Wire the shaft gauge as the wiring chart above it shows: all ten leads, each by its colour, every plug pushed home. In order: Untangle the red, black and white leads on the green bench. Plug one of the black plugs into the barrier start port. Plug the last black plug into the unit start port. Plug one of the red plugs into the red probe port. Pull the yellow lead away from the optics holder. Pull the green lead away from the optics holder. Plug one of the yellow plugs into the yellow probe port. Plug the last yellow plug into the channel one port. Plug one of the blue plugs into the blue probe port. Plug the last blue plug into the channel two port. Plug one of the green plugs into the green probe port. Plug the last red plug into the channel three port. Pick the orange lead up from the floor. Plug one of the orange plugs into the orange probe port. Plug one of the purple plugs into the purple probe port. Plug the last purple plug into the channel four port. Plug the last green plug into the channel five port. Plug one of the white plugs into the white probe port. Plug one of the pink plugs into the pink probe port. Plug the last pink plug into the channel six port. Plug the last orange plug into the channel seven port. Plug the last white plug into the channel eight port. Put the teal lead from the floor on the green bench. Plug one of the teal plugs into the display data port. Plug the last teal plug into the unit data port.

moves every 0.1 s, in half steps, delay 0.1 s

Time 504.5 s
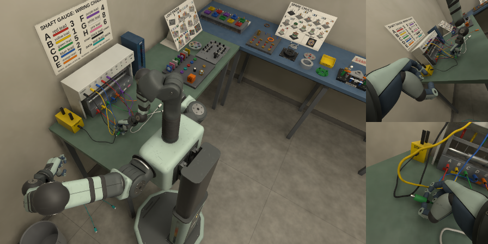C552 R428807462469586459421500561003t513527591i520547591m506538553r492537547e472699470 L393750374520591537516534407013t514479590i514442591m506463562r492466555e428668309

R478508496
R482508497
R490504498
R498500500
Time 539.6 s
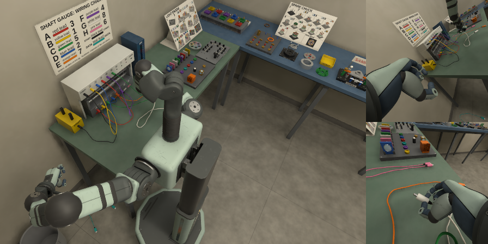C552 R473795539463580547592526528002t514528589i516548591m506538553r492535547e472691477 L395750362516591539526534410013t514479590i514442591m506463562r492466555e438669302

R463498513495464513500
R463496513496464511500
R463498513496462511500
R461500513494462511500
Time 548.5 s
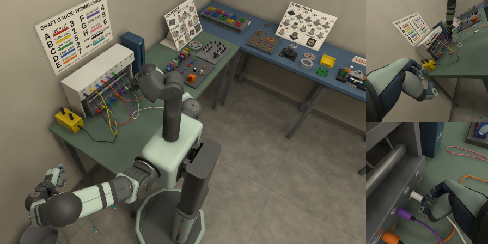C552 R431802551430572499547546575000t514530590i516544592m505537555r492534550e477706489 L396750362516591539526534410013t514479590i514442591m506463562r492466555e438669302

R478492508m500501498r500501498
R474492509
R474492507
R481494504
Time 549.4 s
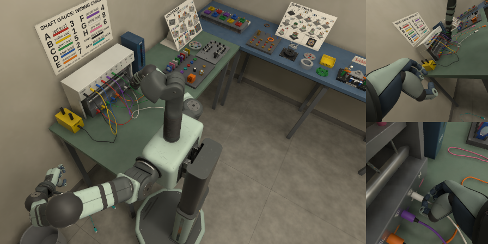C552 R429802552431572499547546575000t513531590i516545592m505538553r492536547e477708489 L396750362516591539526534410013t514479590i514442591m506463562r492466555e438669302

hold
Rt502505498
Rt502502499i501497498m500500501r500500501
Rt501495501i499505499m500499504r500499504
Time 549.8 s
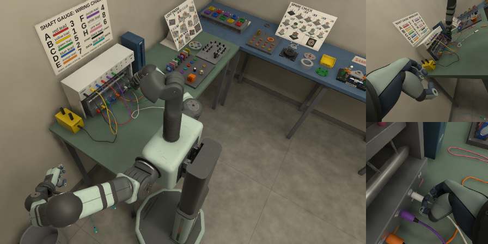C552 R429802552431572499547546575000t514531590i516545592m505538553r492536547e477707489 L396750362516591539526534410013t514479590i514442591m506463562r492466555e438669302

Rt501491502i499512500m500500506r500497506
Rt500490502i498512500m500499504r500498506
Rt500494500i499511501m500500502r500500506
Ri499506501m500499504r500501505
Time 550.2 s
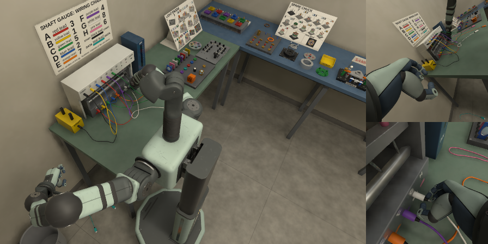C552 R428801552430571499547546576012t514522591i514556591m505537558r492533553e477707489 L395750362516591539526534410013t514479590i514442591m506463562r492466555e438669302

Ri500501500m500500504
hold
Ri500499500
Rm500500501r499500500
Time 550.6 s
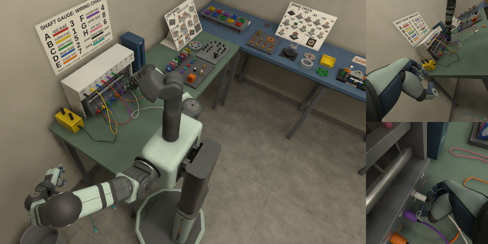C552 R428801552430572499547546576014t514521591i514559591m505537562r492534557e477707489 L396750362516591539526534410013t514479590i514442591m506463562r492466555e438669302

hold
hold
R508494500t500498500i500501500r500500499
R516486499t499495500i499505500e497488495
R530480494t499492500i499508500e501472494
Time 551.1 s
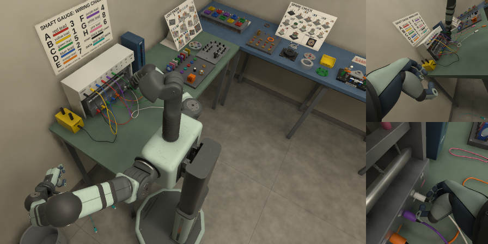C552 R429800552430572499547546575017t514519591i514560591m505537563r491534556e477706488 L395750363516591539526534410013t514479590i514442591m506463562r492466555e438669302

R540474485t499490501i499510501
R551474477500496500500t499489505i499511505
R555474470502492500500t499489508i500508507
R548476473502484498500i500507506
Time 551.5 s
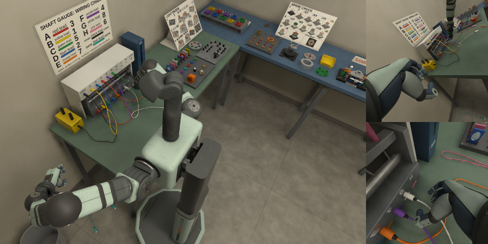C552 R437796549430572498545546576034t513508594i513572595m505537563r491534556e478699488 L395750362516591539526534410013t514479590i514442591m506463562r492466555e438669302

R537474479503474496500
R529474485505466497500
R523474488504462499500
R520474490504460499500
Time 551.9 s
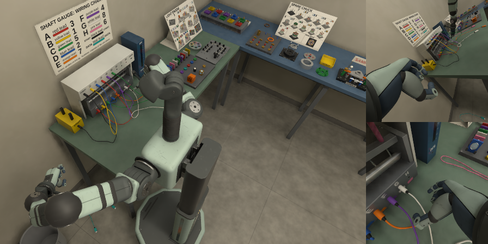C552 R445791544433573487530543585042t513502599i513577599m505537563r491534556e482691488 L395750362516591539526534410013t514479590i514442591m506463562r492466555e438669302

R521472488505460497500
R520472490507460497500
R521472488506460499500
R521472488504460499500
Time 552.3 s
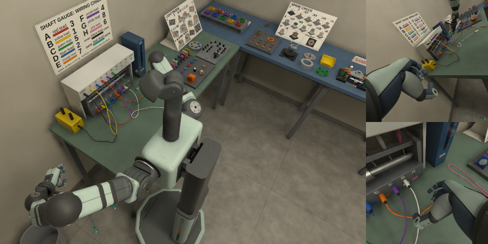C552 R449786542440575472506538592042t513502599i513577599m505537563r491534556e486687490 L396750362516591539526534410013t514479590i514442591m506463562r492466555e438669302

R521472488504460499500
R518472489506460501500e515498509
R518474489506462501500
R516480491504468501500
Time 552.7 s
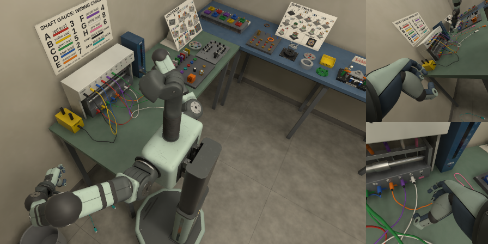C552 R453780539452577458476534591042t513502599i513577599m505537563r491534556e491685492 L396750363516591539526534410013t514479590i514442591m506463562r492466555e438669302

R512484492502476500500
R507490495502486500500
hold
hold
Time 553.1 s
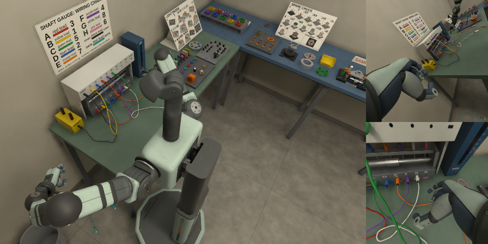C552 R455778538457578454466532588042t513502599i513577599m505537563r491534556e493684493 L396750363516591539526534410013t514479590i514442591m506463562r492466555e438669302

hold
B500497500
B500489501
B499476501
B498464502
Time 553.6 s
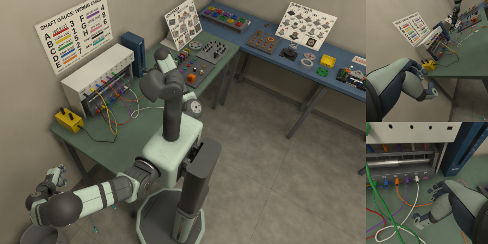C552 R456777540457578455466532588042t513502599i513577599m505537563r491534556e495684497 L397750365516591539526534410013t514479590i514442591m506463562r492466555e440669306

B498453502
B498445503
B497438503
B497436503
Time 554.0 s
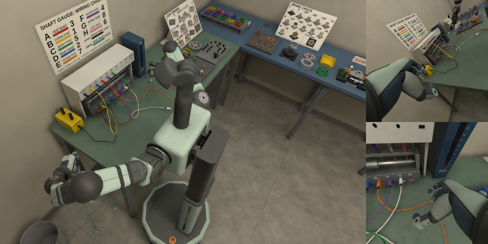C552 R465778557457578454465533588042t513502599i513577599m505537563r491534556e503685510 L408750381515591539527534410013t514479590i514442591m506463562r492466555e449668318

B497437503
B498439503
B498444503
B498452502
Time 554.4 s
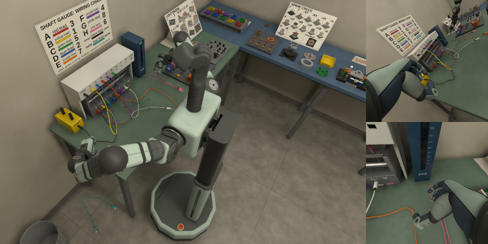C552 R477778579457578454464533588042t513502599i513577599m505537563r491534556e515684532 L421750403515591539528534410013t514479590i514442591m506463562r492466555e463669340

B498462502
B499474501
B500487501
hold
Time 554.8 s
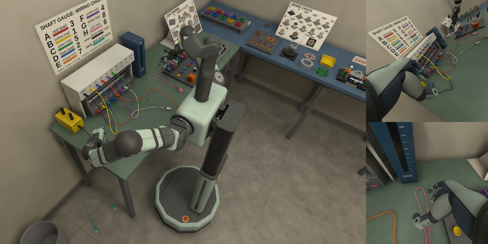C552 R484778591457577453464533587042t513502599i513577599m505537563r491534556e522684546 L429749415515591539528534410013t514479590i514442591m506463562r492466555e472669354

hold
hold
hold
hold
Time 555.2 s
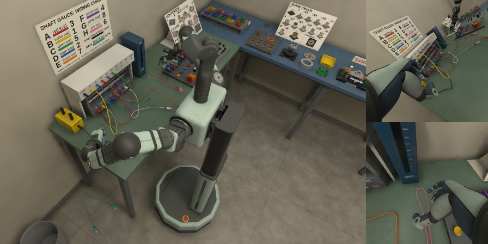C552 R483777590458578454464532587042t513502599i513577599m505537563r491534556e523684547 L428750414515591539528534410013t514479590i514442591m506463562r492466555e472669355

hold
hold
hold
hold
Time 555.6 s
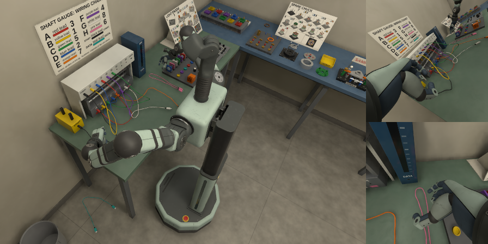C552 R484778591457578453464533587042t513502599i513577599m505537563r491534556e523684547 L428750415515591539528534410013t514479590i514442591m506463562r492466555e472669355

Re517494507
Re544484517
Re563482522
R504498501e569488524
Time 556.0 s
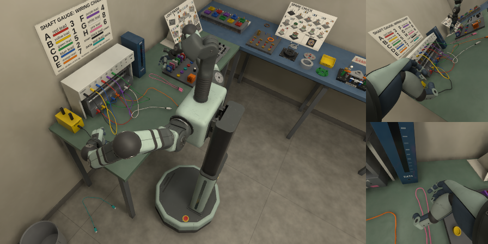C552 R483778591457578453464533587042t513502599i513577599m505537563r491534556e527683548 L428750414515591539528534410013t514479590i514442591m506463562r492466555e472668355

Re569496524
Re569502524
Re567508523
R502500498e565516523
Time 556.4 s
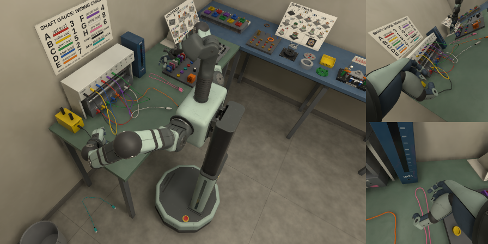C552 R483778591457577453464533587042t513502599i513577599m505537563r491534556e545681555 L428750414515591539528534410013t514479590i514442591m506463562r492466555e472669355

R514500492502494500500e552512514
R528502483502486500500e538504505
R544502472504476501500e533496500
R559502461504468501500
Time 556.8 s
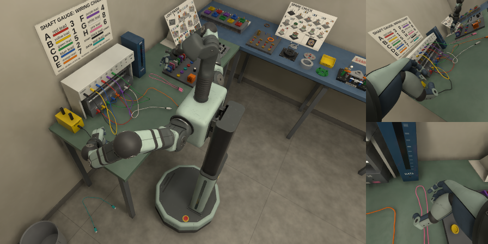C552 R488778588462578451455531584042t513502599i513577599m505537563r491534556e554683557 L428750415515591539528534410013t514479590i514442591m506463562r492466555e472669355

R563504459506462503500
R558506462506460503500
R544508474506460503500
R528508483504460503500
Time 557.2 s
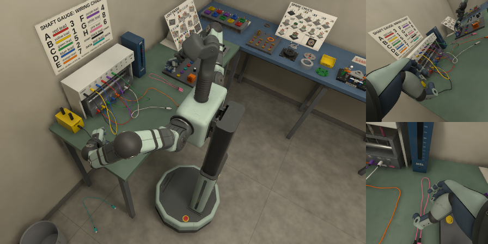C552 R500780580474580445433527570042t513502599i513577599m505537563r491534556e560682557 L428750414515591539528534410013t514479590i514442591m506463562r492466555e472669355

R516510489504460503500
R512510492503460505500
R510508492503460505500
R510508492503460505500
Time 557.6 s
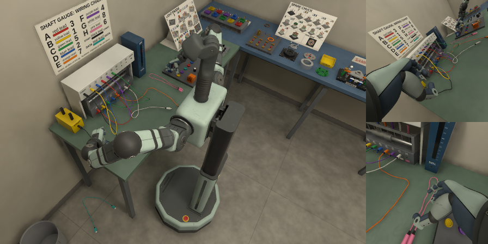C552 R503782579487581442417523551042t513502599i513577599m505537563r491534556e560685558 L428750414515591539528534410013t514479590i514442591m506463562r492466555e472669355

R510508492503460505500
R510510492503462507500
R510508492503462507500
R510508492501460504500
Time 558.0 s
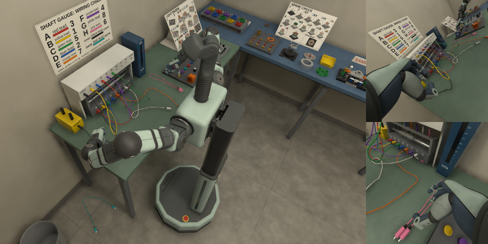C552 R506784577502582443405518523042t513502599i513577599m505537563r491534556e557691561 L428750414515591539528534410013t514479590i514442591m506463562r492466555e472669355

R510508492501460506500
R510510492501460506500
R510510492501460506500
R510508492501460506500
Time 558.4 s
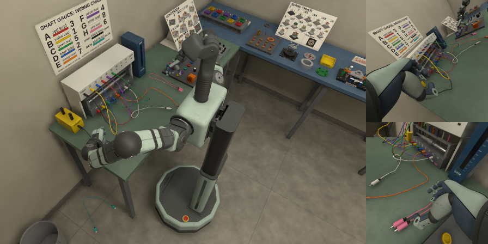C552 R508786576515583446401514495042t513502599i513577599m505537563r491534556e553697562 L428750414515591539528534410013t514479590i514442591m506463562r492466555e472669355

R510508490501462506500
R510508490499462506500
R508508489499460506500
R510508492499460506500
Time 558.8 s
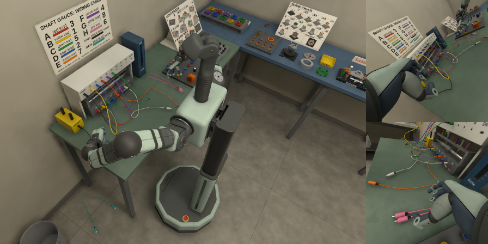C552 R510788575526584452406510467042t513502599i513577599m505537563r491534556e550704563 L428750414515591539528534410013t514479590i514442591m506463562r492466555e472669355

R510508490499460506500
R513508488497460506500
R513506488497460506500
R515506487497462506500
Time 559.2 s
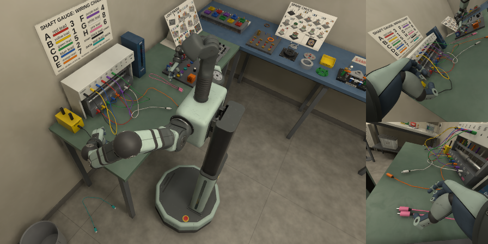C552 R512790573535584459419506441042t513502599i513577599m505537563r491534556e546709564 L428750415515591539528534410013t514479590i514442591m506463562r492466555e472669355

R515506487497462506500
R515506487497462506500
R514514489497466506500
R512526490497472504500
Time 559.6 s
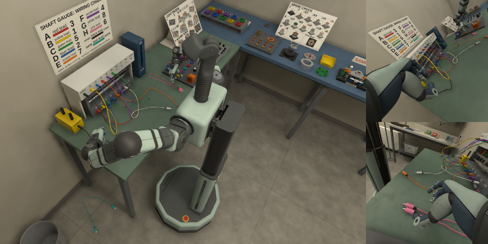C552 R515792572541585467435502424042t513502599i513577599m505537563r491534556e543712563 L428750414515591539528534410013t514479590i514442591m506463562r492466555e472669355

R510536492498482502500
R505536495
R503526496500498500500
hold
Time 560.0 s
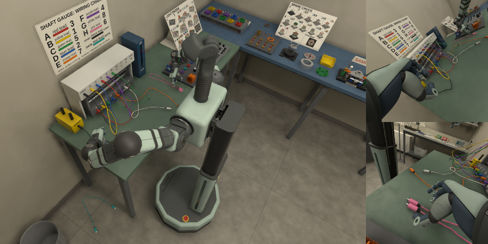C552 R516799571544585470444500417042t513502599i513577599m505537563r491534556e541718563 L428750414515591539528534410013t514479590i514442591m506463562r492466555e472669355

hold
hold
hold
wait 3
R487506483510500502500
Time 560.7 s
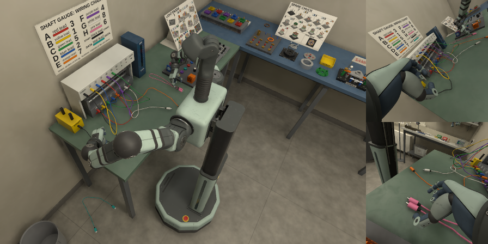C552 R516800571544585470444500417042t513502599i513577599m505537563r491534556e540719562 L428750414515591539528534410013t514479590i514442591m506463562r492466555e472669355

R474516468522500504500
R467520461526502505500
R470522464526504505500
R484522478518502503500
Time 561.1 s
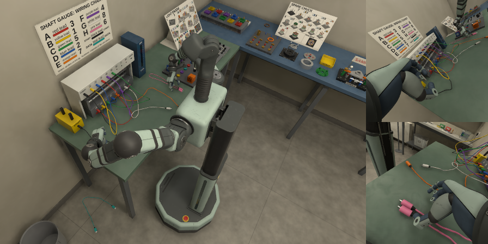C552 R510804564541590484443511419042t513502599i513577599m505537563r491534556e526711557 L428750414515591539528534410013t514479590i514442591m506463562r492466555e472669355

R496522491
R504524499
R504522499
R503518493
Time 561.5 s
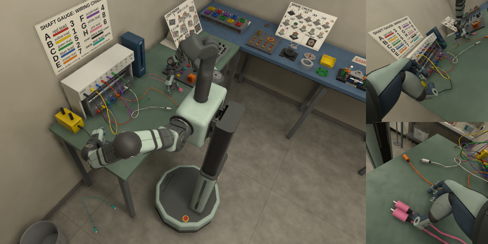C552 R509808563540591487443513419042t513502599i513577599m505537563r491534556e523711556 L428750414515591539528534410013t514479590i514442591m506463562r492466555e472669355

R503518484
R504516478
R509514475i499506503e480488488
R514512470i499511503e482488488
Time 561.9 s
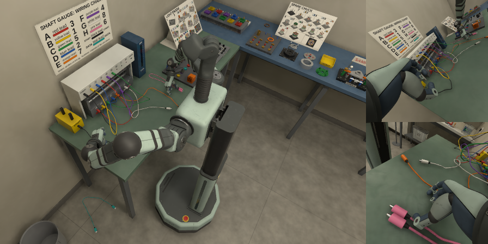C552 R508808560539591486442512419037t513502599i513567597m505537563r491534556e522710555 L428750414515591539528534410013t514479590i514442591m506463562r492466555e472669355

R517512465i499514503
R516512462i498518503
R509514463i499520502
R505514466i499522502
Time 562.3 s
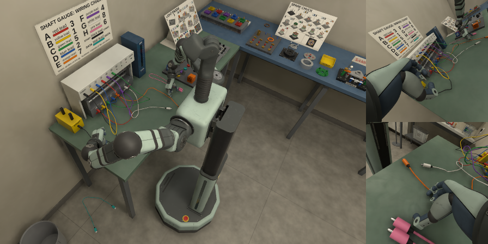C552 R509808554539591486442512419037t512502599i513566598m505537563r491534556e519708553 L428750414515591539528534410013t514479590i514442591m506463562r492466555e472669355

R502514470i499524501
Ri499526500
R504516489i498526499
Ri498527498
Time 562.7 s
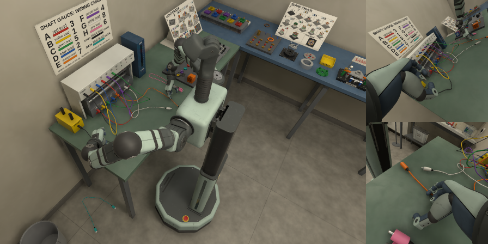C552 R509808551539591486442512419038t513502599i514568599m505537563r491534556e517706551 L428750414515591539528534410013t514479590i514442591m506463562r492466555e472669355

Ri498528497
R505514493t500502498i498516498
R503506493503500496500t500506493i499503494
R501496494t500509492i499495493
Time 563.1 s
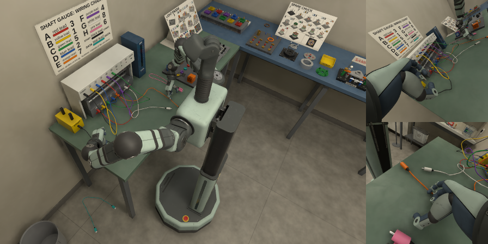C552 R510808550539591486442512419039t513503598i514573598m505537563r491534556e517706551 L429750414515591539528534410013t514479590i514442591m506463562r492466555e472669355

R500480500501498496500t501510494i500490495
R502468509494498497500t501510498i501489498
R504472521484496497500t501506499
R503480535476494495500i501495500
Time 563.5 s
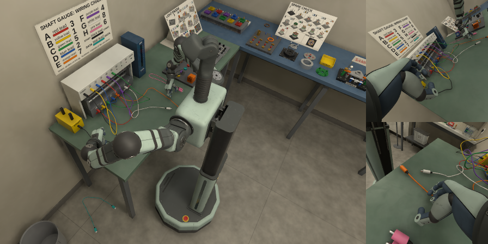C552 R509803552541589482444510418021t514516591i514562592m505537563r491534556e519704552 L428750414515591539528534410013t514479590i514442591m506463562r492466555e472669355

R502488541476492495500i500496500
R503490537480494496500i500497500
R504494521488496498500t500502500
Rt500503500
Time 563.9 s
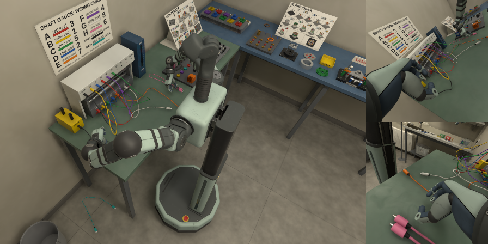C552 R509801559545585473447501415018t514517590i514558592m505537563r491534556e528713558 L428750415515591539528534410013t514479590i514442591m506463562r492466555e472669355

Ri501497499m500500499r500500499
R501498496t500501500i500499500
Rt500498500i500503500
Rt500495500i499508500
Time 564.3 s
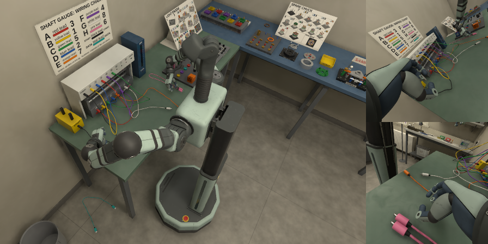C552 R509801559545585472448500415014t514520590i514557591m505537562r491534555e530715559 L428750414515591539528534410013t514479590i514442591m506463562r492466555e472669355

Rt499492500i499510500m500500501
Rt499490502i499511502
Rt499489506i499511506
Rt499490508i499509508
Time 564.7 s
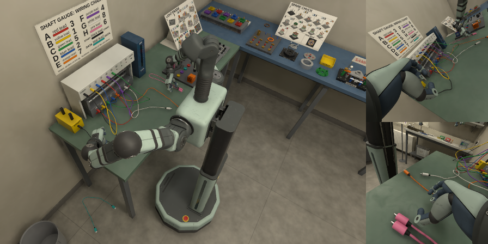C552 R509801559545585472448500415030t513510592i513569593m505536563r491534555e530715559 L428750414515591539528534410013t514479590i514442591m506463562r492466555e472669355

Ri500505505
hold
R502498500500502502500
R502496509500504510500
